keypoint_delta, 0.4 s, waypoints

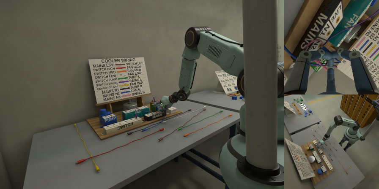R 89 336 1042, -65 49 58, -36 -87 33, 0, tips 0 -8 131, 7 1 135, -8 1 135. Base. Camera 1227, -1 22 98, 100 6 0

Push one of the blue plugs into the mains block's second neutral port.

R499501497504507496497493502t500511492i477490480m523490480 B500500500
